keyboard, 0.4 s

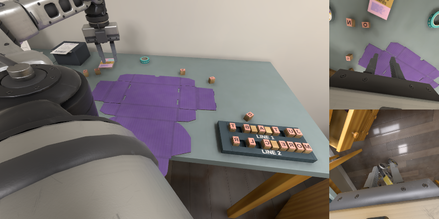R 403 273 -246, 0 100 0, -12 0 -99, 34. L -216 285 556, 1 100 0, 97 -1 22, 34. Base. Head 54 46. Camera 385, 0 72 70, 100 0 0

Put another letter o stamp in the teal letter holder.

L> a70 f40 w45 q15
